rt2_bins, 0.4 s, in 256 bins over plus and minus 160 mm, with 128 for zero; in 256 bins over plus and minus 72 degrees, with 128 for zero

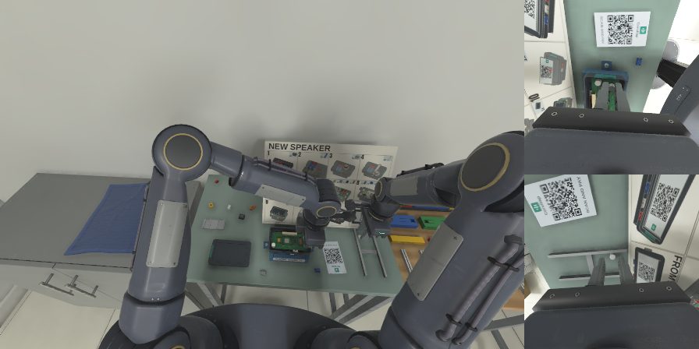R 413 -311 42, 0 0 -100, 100 0 0, 23. L 351 -115 80, 0 0 -100, -100 0 0, 11. Base. Camera 52 4 696, 68 5 -73, 7 -100 0

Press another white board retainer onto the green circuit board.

0 128 128 128 128 128 128 202 128 128 127 128 128 128 254 128 128 128
